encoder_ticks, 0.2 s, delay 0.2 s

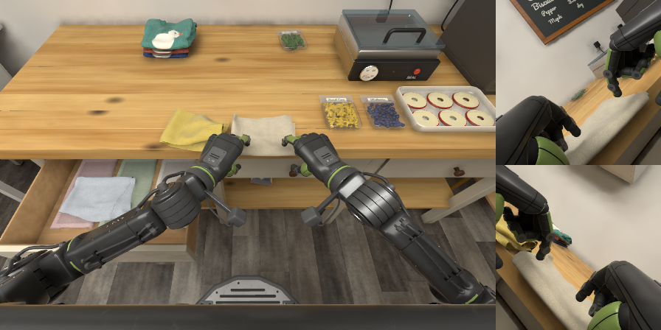R joints 1 39 -27 135 7 -42 29, 436 -104 867, 53 28 -80, 71 38 60, 30, tips 15 16 124, 15 78 125, 7 43 74, -10 40 66, -22 39 60. L joints 21 33 -55 131 -14 -55 50, 436 13 868, 53 -28 -80, -71 37 -60, 30, tips 15 -16 124, 15 -78 125, 6 -44 74, -10 -40 66, -21 -39 59. Torso joints 369. Base. Head 0 56. Camera 103 0 1326, 55 0 -83, 0 -100 0
2057,2486,1737,3582,2126,1572,2373,30,15,16,124,15,78,125,7,43,74,-10,40,66,-22,39,60,2282,2424,1419,3540,1890,1426,2619,30,15,-16,124,15,-78,125,6,-44,74,-10,-40,66,-21,-39,59,369,0,0,2048,2047,2685

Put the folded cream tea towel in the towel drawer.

2051,2453,1733,3527,2091,1640,2364,30,15,16,124,15,78,125,7,43,74,-10,40,66,-21,39,60,2264,2411,1432,3483,1842,1503,2642,30,15,-16,124,14,-77,125,6,-44,74,-10,-40,66,-22,-40,59,369,0,0,2048,2048,2685
